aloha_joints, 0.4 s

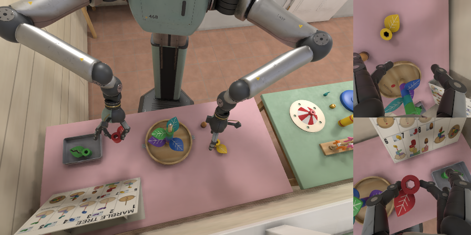R joints 95 42 -111 120 -64 -40 -107, 561 -183 1005, 56 -2 -83, -1 -100 1, 32, tips 0 -29 145, 23 77 145, 0 21 146, -23 78 145. L joints 93 55 -113 119 -58 -26 -42, 521 252 964, 37 -3 -93, 91 -17 37, 84, tips 0 52 145, 23 -103 129, 0 -49 147, -23 -102 129. Torso joints 837. Base. Camera 798 49 1790, -41 3 -91, -7 100 7
[1.618, 0.967, -1.964, 2.075, -1.018, -0.461, -0.736, 0.66, 0.000, 0.052, 0.145, 0.023, -0.103, 0.129, 0.000, -0.049, 0.147, -0.023, -0.102, 0.129, 1.652, 0.738, -1.945, 2.100, -1.111, -0.693, -1.863, 0.26, 0.000, -0.029, 0.145, 0.023, 0.077, 0.145, 0.000, 0.021, 0.146, -0.023, 0.078, 0.145, 0.837, 0.000, 0.000, 0.000]

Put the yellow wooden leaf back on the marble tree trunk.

[1.557, 0.951, -2.169, 2.082, -0.836, -0.768, -1.501, 0.67, 0.000, 0.052, 0.145, 0.023, -0.103, 0.129, 0.000, -0.049, 0.147, -0.023, -0.103, 0.129, 1.819, 0.763, -1.943, 2.243, -1.277, -0.581, -1.648, 0.14, 0.000, 0.000, 0.133, 0.023, 0.077, 0.145, 0.000, -0.021, 0.122, -0.023, 0.077, 0.146, 0.837, 0.000, 0.000, 0.000]
